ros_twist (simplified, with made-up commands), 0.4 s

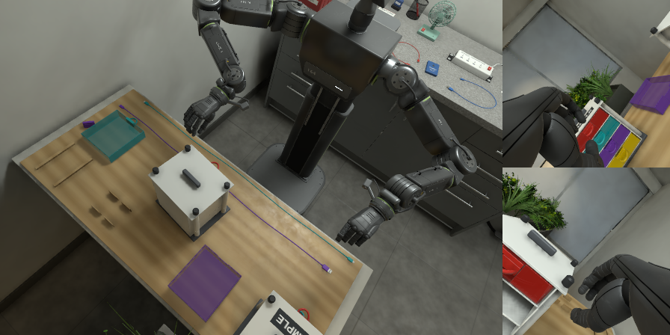R 589 -200 230, 50 -5 -86, 86 -8 50, 19, tips 12 24 104, 18 56 105, 3 56 105, -11 55 102, -23 57 91. L 604 331 257, 51 -3 -86, -81 31 -50, 15, tips 14 -20 90, 14 -59 92, 5 -36 62, -8 -34 55, -18 -33 50. Base. Camera 1008 206 1010, -47 -22 -85, -60 79 14

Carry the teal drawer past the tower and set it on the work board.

right_twist: {linear: {x: 0.022, y: -0.164, z: -0.075}, angular: {x: 0.01, y: 0.24, z: 0.07}}
right_gripper: {position: 0.019}
right_thumb: {thumb_x: 0.000, thumb_y: 0.000, thumb_z: 0.000}
right_index: {index_x: 0.000, index_y: 0.000, index_z: 0.000}
right_middle: {middle_x: 0.000, middle_y: 0.000, middle_z: 0.000}
right_ring: {ring_x: 0.000, ring_y: 0.000, ring_z: 0.000}
right_little: {little_x: 0.000, little_y: 0.000, little_z: 0.000}
left_twist: {linear: {x: 0.000, y: 0.001, z: 0.000}, angular: {x: 0.00, y: 0.00, z: 0.00}}
left_gripper: {position: 0.015}
left_thumb: {thumb_x: 0.000, thumb_y: 0.000, thumb_z: 0.000}
left_index: {index_x: 0.000, index_y: 0.000, index_z: 0.000}
left_middle: {middle_x: 0.000, middle_y: 0.000, middle_z: 0.000}
left_ring: {ring_x: 0.000, ring_y: 0.000, ring_z: 0.000}
left_little: {little_x: 0.000, little_y: 0.000, little_z: 0.000}
cmd_vel: {linear: {x: 0.000, y: 0.000}, angular: {z: 0.000}}
